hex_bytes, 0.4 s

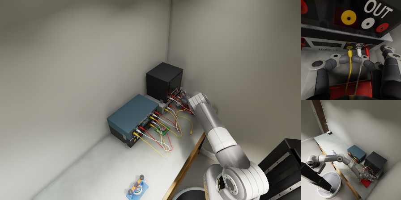R 274 973 1092, -38 62 69, 68 -31 66, 4, tips 0 -16 159, 30 95 177, 0 11 162, -30 95 176. Base. Camera 1017, 0 67 75, 100 1 0

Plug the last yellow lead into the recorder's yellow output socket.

84E7CF841800800800FFF80083B7C78008008008007AE7938008008007FE8007FD
